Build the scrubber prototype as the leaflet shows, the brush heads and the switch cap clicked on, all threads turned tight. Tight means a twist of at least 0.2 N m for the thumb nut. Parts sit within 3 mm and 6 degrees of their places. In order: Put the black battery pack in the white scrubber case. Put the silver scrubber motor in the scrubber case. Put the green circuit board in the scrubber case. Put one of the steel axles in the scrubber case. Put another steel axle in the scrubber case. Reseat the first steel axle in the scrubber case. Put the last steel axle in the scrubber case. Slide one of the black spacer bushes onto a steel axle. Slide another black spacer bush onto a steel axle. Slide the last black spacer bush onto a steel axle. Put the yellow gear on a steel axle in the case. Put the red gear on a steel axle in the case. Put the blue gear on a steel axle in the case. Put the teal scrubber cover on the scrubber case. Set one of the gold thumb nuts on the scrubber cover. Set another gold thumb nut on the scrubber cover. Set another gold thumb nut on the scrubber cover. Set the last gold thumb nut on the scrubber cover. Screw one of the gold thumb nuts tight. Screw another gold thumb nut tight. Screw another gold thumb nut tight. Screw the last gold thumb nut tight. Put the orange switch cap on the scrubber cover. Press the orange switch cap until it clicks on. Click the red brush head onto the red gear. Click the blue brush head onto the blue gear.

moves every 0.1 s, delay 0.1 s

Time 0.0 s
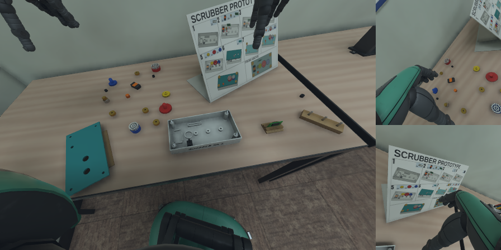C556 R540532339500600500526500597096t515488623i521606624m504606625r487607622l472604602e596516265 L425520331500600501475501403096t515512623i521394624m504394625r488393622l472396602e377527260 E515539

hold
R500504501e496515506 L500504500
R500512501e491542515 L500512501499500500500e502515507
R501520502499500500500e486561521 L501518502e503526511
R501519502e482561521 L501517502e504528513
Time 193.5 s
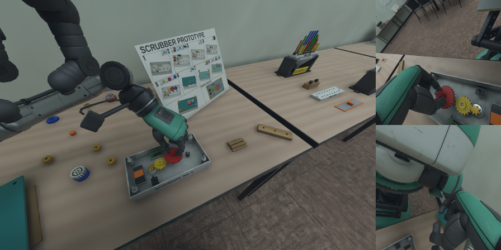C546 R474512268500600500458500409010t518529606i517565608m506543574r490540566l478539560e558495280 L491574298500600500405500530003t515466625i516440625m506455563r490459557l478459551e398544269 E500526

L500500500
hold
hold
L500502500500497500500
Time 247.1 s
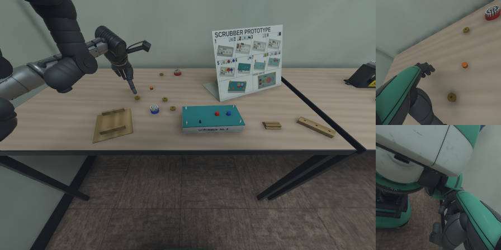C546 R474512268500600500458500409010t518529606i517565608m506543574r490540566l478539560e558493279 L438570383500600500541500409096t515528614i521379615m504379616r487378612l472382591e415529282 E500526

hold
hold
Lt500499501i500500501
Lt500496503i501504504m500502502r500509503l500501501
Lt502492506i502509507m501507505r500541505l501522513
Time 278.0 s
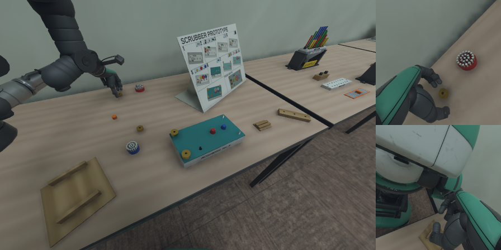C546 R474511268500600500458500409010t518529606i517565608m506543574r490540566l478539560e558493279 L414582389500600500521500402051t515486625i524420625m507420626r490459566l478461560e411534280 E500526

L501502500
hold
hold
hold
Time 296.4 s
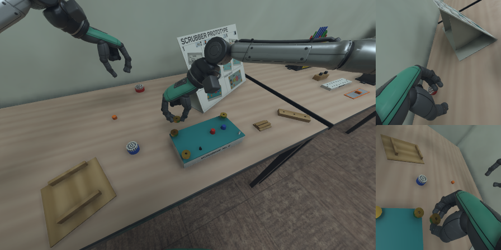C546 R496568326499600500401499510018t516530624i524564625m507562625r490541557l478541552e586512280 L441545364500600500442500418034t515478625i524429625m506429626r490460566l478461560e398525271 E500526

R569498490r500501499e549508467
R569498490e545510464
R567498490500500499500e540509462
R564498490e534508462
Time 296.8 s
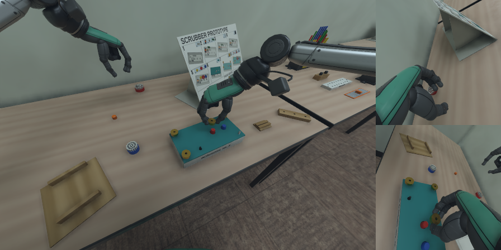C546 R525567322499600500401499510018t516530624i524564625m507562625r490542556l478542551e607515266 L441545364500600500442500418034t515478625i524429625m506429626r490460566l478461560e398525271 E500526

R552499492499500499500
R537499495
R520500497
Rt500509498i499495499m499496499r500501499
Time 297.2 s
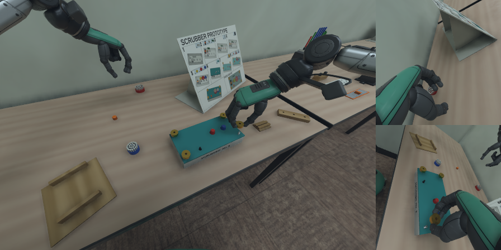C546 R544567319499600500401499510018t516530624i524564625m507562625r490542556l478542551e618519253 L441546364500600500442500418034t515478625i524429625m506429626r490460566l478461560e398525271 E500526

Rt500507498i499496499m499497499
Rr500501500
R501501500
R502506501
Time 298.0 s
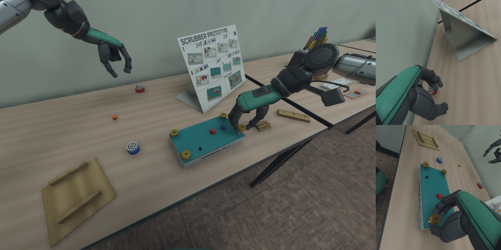C546 R546571319500600500401500510019t516530624i524564625m506563625r490543556l478542551e619521252 L441546364500600500442500418034t515478625i524429625m506429626r490460566l478461560e398525271 E500526

R500504500
R500502500
hold
hold
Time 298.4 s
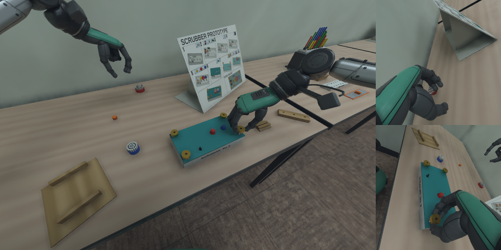C546 R546573319500600500401500510019t516530624i524564625m506563625r490543556l478542551e619521253 L441545364500600500442500418034t515478625i524429625m506429626r490460566l478461560e398525271 E500526

R500499499
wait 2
R500500500
hold
R500501499
R500502499
R500502499
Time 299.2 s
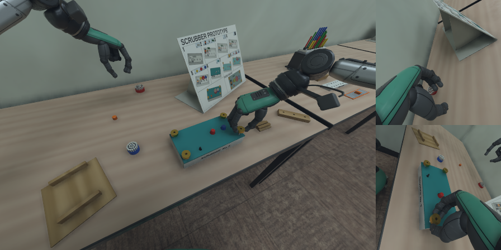C546 R546573319500600500401500510019t516530624i524564625m506563625r490543556l478542551e619521252 L441546364500600500442500418034t515478625i524429625m506429626r490460566l478461560e398525271 E500526

R500502500
R500502500
R500503500
R500503500
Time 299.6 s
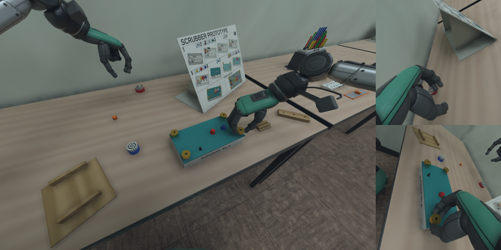C546 R546574319500600500401500510019t516530624i524564625m506563625r490543556l478542551e619522252 L441546364500600500442500418034t515478625i524429625m506429626r490460566l478461560e398525271 E500526

R500502499
R500501499
hold
hold
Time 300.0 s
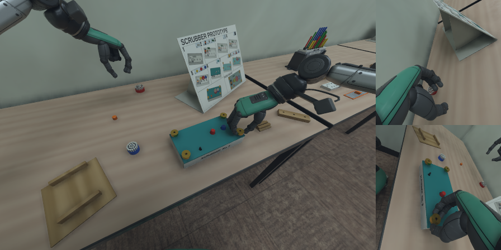C546 R546576319500600500401500510019t516530624i524564625m506563625r490543556l478542551e619522252 L441546364500600500442500418034t515478625i524429625m506429626r490460566l478461560e398525271 E500526

Rt499505499i499496499m500498499
Rt500502500i500499500m500499500
R500499500t500499500i500501500m500501500
Rt500499500i500501500m500501500
Rt500498500i500502500m500502500
Rt500498500i500503500m500503500
Rt500495500i500505500m500507500r500499501l500499501
Rt500495500r500500503
Rr500499504l501498505
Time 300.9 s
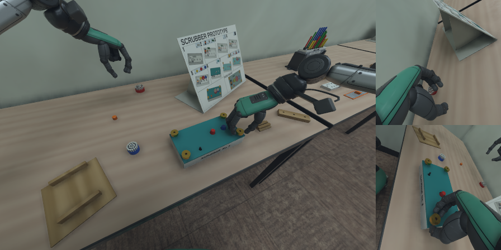C546 R546576319500600500401500510030t515525624i524570625m506569625r490542557l478541552e619522253 L441546364500600500442500418034t515478625i524429625m506429626r490460566l478461560e398525271 E500526

Rr500498507l501499504
hold
Rr500499504l500500502
R500498500
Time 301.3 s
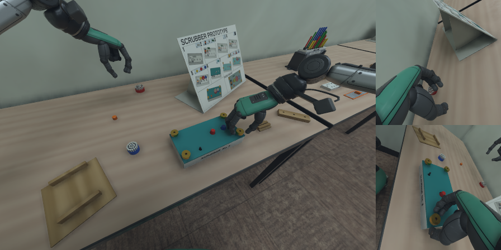C546 R546576319500600500401500510034t515523624i524571625m506571625r490540564l479540556e619522253 L441546364500600500442500418034t515478625i524429625m506429626r490460566l478461560e398525271 E500526

R500492500m501500500r500500502l500500502
R500487500l500500502
R500488499e500494499
R500491499
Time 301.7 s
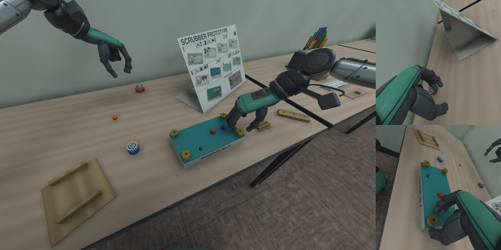C546 R546572319500600500401500510034t515523624i524571625m507571625r490540566l478540558e619522252 L441545364500600500442500418034t515478625i524429625m506429626r490460566l478461560e398525271 E500526

Rl501500501
R500498500
hold
hold
R503498499500499500500t500503500i500497500m500497500 L510504488500502500500t500497500i500502500m500504500
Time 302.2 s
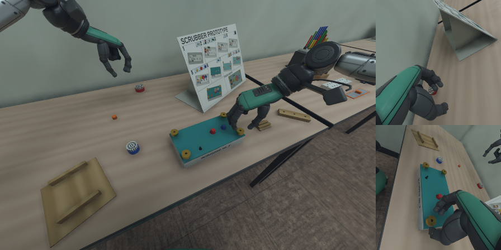C546 R546570319500600500401500510034t515523624i524571625m507571625r490540566l479539559e619520252 L441545364500600500442500418034t515478625i524429625m506429626r490460566l478461560e398525271 E500526

R506497499500497500500t500505500i500495500m500495500 L521509475500504500500t500494500i500505500m500506500
R507499498t500505500i500495500m500495500 L531513463500506500500m500506500
R505501498500498500500t500505500i500494500m500495500 L536516455499507500500t500495500i500505500m500505499e484506484
R503502499t500504500m500496500 L539517452499508500500t500495500i500505500e486505485
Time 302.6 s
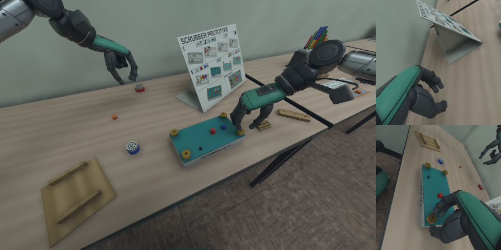C546 R548570318500600500400500507024t515527624i524566625m507566625r490540566l479539559e619520251 L450549352500600501437500422023t515473625i524433625m506435626r490460566l478461560e394527267 E500526

R501501500500499500500t500504499i499498499m500498499r500500499 L540518451499508499500t500497499i500501500m500502499l501500499e489505487
Rt500501500i500499500m500499500r499500500 L541518451499508499500t500493498i500503499m500504499r500500498l501499498
Rt500502500i500498500m500498500 L541517451499508500500t500499500i500501500m501500500r499500500l500499500
Rt500506498i500496499m499496499r500500498l500500498 L540518451499508500500t500496499i500503499m500501499r500500499l500500499
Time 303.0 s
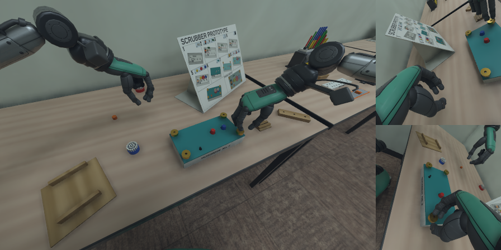C546 R548570319500600500400500506017t516531624i524563625m507563625r490540566l479540559e620521251 L467557332500600500429500430013t515467623i524437625m506439624r490460565l479461559e389530262 E500526

Rt499500500i499500500m499500500r501500500l500499500 L540518452499508499500t501493498i499504499m500502499r500500497l500500497
Ri500502500m500501500r500500501 L540517452499508499500t500502501i500500501m500499501r500500501l500500501
Rl500500501 L540516452500508500500i500498501l500500502e506502508
L536516456500508500500r500500502l500500502
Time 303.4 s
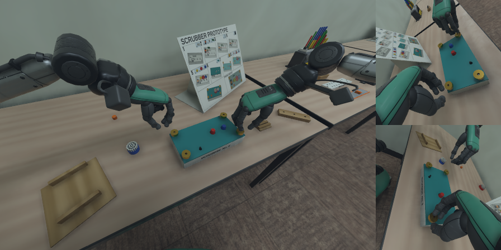C546 R548570319500600500400500506015t515532624i523562625m506562625r490540566l479539559e620520251 L484564312500600500421500438011t515465623i523439625m506439625r490460565l478461558e389532262 E500526

L531514462500507500500r500500501
L523510472499505500500
L515506481499503500500
L509503489
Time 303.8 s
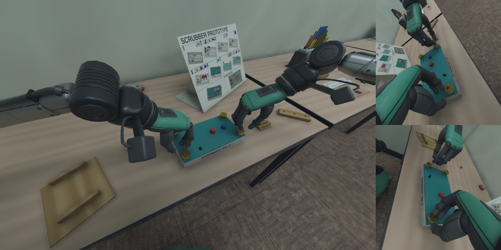C546 R548570318500600500400500506016t515531624i524563625m506562625r490540566l479539560e620520251 L496569297499600500416500445015t515468625i523438625m506438625r490460566l478461559e393533266 E500526

L505502494500501499500
L502501497
hold
hold
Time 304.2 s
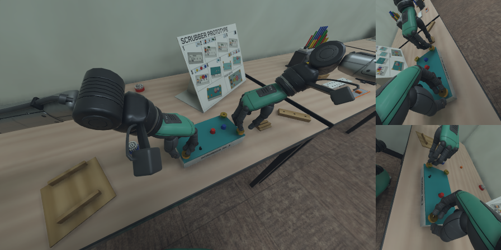C546 R548570318500600500400500506016t515531624i524563625m506562625r490540566l479539560e620520251 L498570295500600500416500446015t515468625i523438625m506438625r490460566l478461559e394534267 E500526

hold
R501504500 L500503501
R502507500 L500507501
R501508500 L500509501
R500506500 L499507500
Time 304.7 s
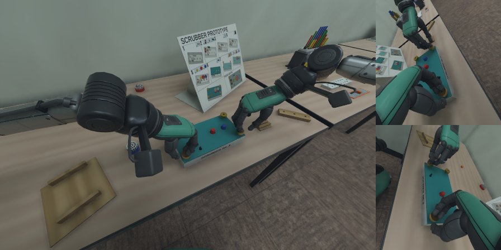C546 R549572318500600500400500506016t515531624i524563625m506562625r490540566l479539560e620521251 L498572295500600500416500446015t515468625i523438625m506438625r490460566l478461559e394535267 E500526

Ri500500501m500501501 L499506500
R501505500
Li501499501m500499501
Lm500498501
R501506500500503499500 L499505500499503502500
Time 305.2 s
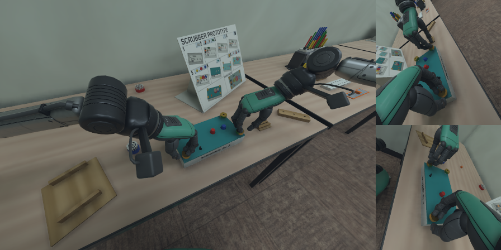C546 R549572319499600500400499506015t515531624i523561625m506562625r490540566l479539560e620521252 L498572296501600501416502446014t515468625i523439625m506439625r490460566l478461559e394536267 E500526

R500506498499520499500i500502501m500502501 L498505502499520502500
R500505496499539499500e514499473 L497505504499539501500m500498501
R500505495499547499500e514498470 L498505505499547501500i500498501m500498501
R498505495500547499500i501504501 L499505506500547500500
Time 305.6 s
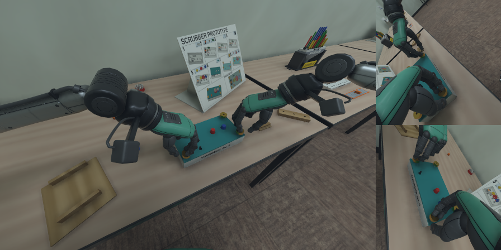C546 R548572318499600500409499542016t515531624i523561625m506563625r490540566l479539560e623521246 L497572297501600500402501480015t515468625i524438625m506438625r490460566l478461559e394536267 E500526

R497506496499546499500 L500505506500546500500
R496506497499545500500 L501505506500546501500e528507522
R496505497499545500500i501505501 L502505506500546501500e534503524
R496505497499547499500e491499521 L502505506500547501500e538502524
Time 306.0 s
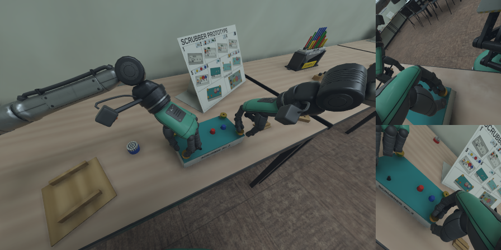C546 R547572317499600501453499588015t515531624i524560625m506563625r490540566l479539560e625521240 L498573299501600500410500544016t515468625i524438626m506437626r490460566l478461559e402540274 E500526

R495505499499551499500 L503505505500551501500i501499500e545501525
R494505500499556500500i500505501 L505505505500556501500m501499500e552498524
R493505502499559500500 L506505504501559501500e554491521
R495504502499550500500m500500501 L505504503501550500500e544488514
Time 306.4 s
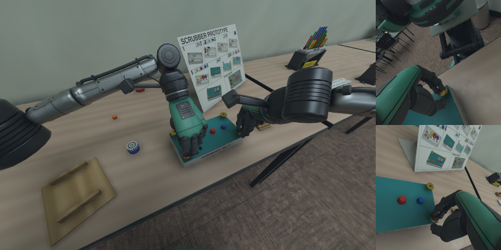C546 R545572316499600501526499597016t515531624i524562625m506563625r490540566l479539560e619518252 L499573300501600500464501593016t515468625i524437625m507437625r490460566l478461559e420539284 E500526

R499500500499508499500 L500500502500508501500e507494502
R503497499498466500500 L495497500500465501500
R506497498499445500500i501504501 L493496498501445501500i499501500m499500500e448503482
R507498498500442500500i501500500 L494497496501443500500m499501500e446500477
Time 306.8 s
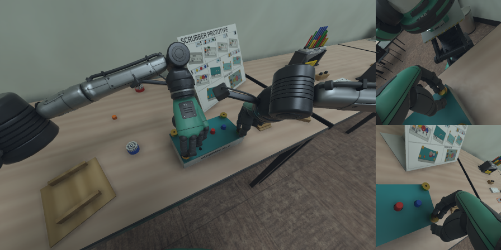C546 R544572316500600499522501598018t515531624i524566626m506563626r490540566l479539560e615516257 L499572300500600500460500592017t515468625i525436626m507436626r490460566l478461559e425537285 E500526

R506498500501446501500i500497499m500500499 L496498495500447500500e451498475
R506499502501451502500 L496499495500451499500e458497475
R505500503500453501500 L497500495500453500500e463495475
R505500504500453501500i500499500 L498500494500453500500e469492476
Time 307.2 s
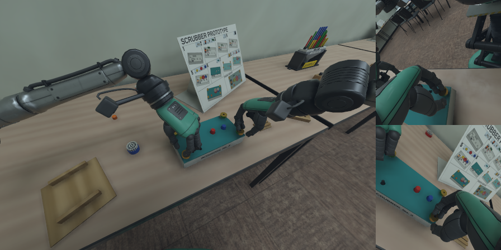C546 R547571316500600499449501586017t515531624i524563625m506563625r490540566l479539560e625522241 L497571299499600500408499539016t515468625i524437626m506437626r490460566l478461559e405536276 E500526

R504499504500453501500i500499500 L499500494500453500500e474489478
R504500505500452501500e492506520 L500500494500453500500
R502500505500451501500 L502500494500452500500
R501503503500468501500 L502502496500468499500
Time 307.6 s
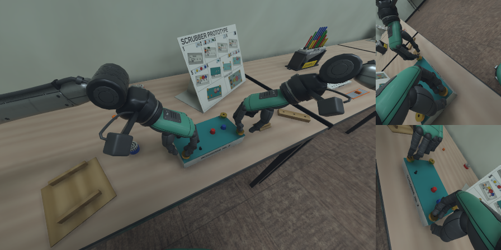C546 R549571318501600499406501534017t515531624i524562625m506563625r490540566l479539560e624523244 L497571296499600500404499473016t515468625i524437626m506437626r490460566l478461559e394532268 E500526

R499505500501506501500 L500504501500505499500
R499507495500536500500 L498507504500536500500
R498505494500547499500 L499506505500547500500
R497505495500548499500 L500506506499548500500i500501500e519510517
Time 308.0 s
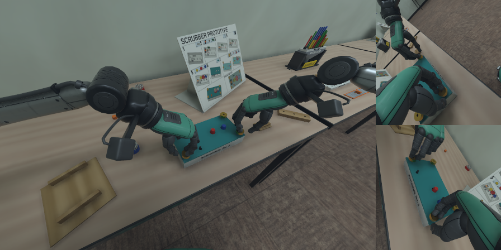C546 R548572318500600500412500547016t515531624i524561625m506563625r490540566l479539560e623525245 L497572297500600501401500486016t515468625i523437626m506438625r490460566l478461559e394533268 E500526

R496505496500547500500 L500505506499548500500e526509522
R496505496500547500500m500499501 L501505506499548500500e532509524
R495505497499548500500i500503501 L502505506499548500500e537507525
R494505498499551500500 L503505505500551501500e544503526
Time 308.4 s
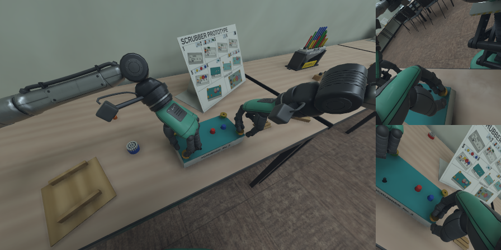C546 R547573316500600500461500592016t515531624i524560624m506563625r490540566l479539560e625524241 L498573299501600500414501551016t515468625i523437625m506438625r490460566l478461559e403536276 E500526

R494505499499555500500i500504502 L504505505501555501500e549496525
R493505501499558500500 L505505505500558500500i501501500e553493522
R494505502499558499500i500505502 L505505504500559500500m501500500e555498518
R497502501499526499500 L502502502500527501500
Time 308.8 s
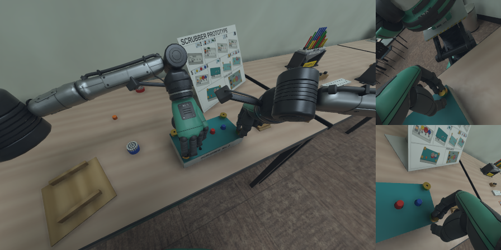C546 R544573316499600500538500593015t515531624i523560625m506562625r490540566l479539560e616520257 L500573300501600500476500597016t515469625i524437626m506437625r490460566l478461559e423535286 E500526

R502498499499480499500i501506501e515502482 L497497501500480501500
R505497498500451500500i501506501 L494496499500450501500
R506497498501442501500i501506501 L494496496500443500500m499500500
R506498499501444501500i500499500 L495498495500445500500i499500500e449500475
